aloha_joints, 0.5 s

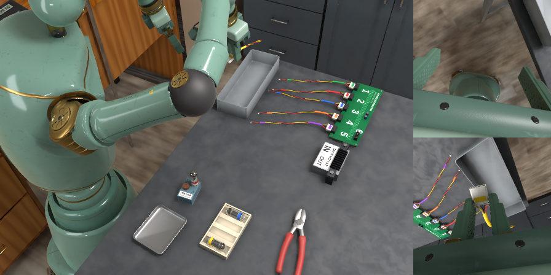R joints 133 32 -96 96 143 -107 73, 530 -116 212, 19 9 -98, -42 91 0, 20. L joints 149 27 -107 126 133 -87 119, 416 78 169, 34 0 -94, 0 -100 0, 110. Torso joints 228. Camera 207 -978 927, 17 64 -75, 94 -33 -7
[2.607, 0.468, -1.860, 2.198, 2.316, -1.527, 2.071, 1.00, 2.326, 0.552, -1.671, 1.672, 2.494, -1.862, 1.282, 0.18, 0.228]

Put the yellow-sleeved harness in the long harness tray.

[2.607, 0.468, -1.860, 2.198, 2.316, -1.527, 2.071, 1.00, 2.111, 0.533, -1.728, 1.713, 2.296, -1.734, 1.252, 0.00, 0.228]
